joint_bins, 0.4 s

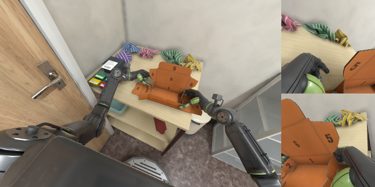R joints 23 34 -33 100 63 -37 47, 520 -66 836, 2 87 -50, 100 -3 -1, 96, tips 15 -20 118, 22 107 122, 5 105 126, -12 111 119, -28 107 100. L joints 27 13 2 76 69 -66 9, 587 141 835, -2 -88 -48, -100 3 -1, 29, tips 15 -17 124, 15 -79 125, 6 -44 75, -10 -40 66, -21 -39 59. Torso joints 372. Base. Camera 93 26 1334, 59 22 -78, 35 -94 0

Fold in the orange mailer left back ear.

128 128 127 128 128 128 128 255 128 128 128 128 128 128 128 128 128 128 128 128 128 128 128 123 126 115 140 123 139 141 39 128 119 127 129 137 127 128 128 126 128 128 126 128 128 127 128 128 128 128
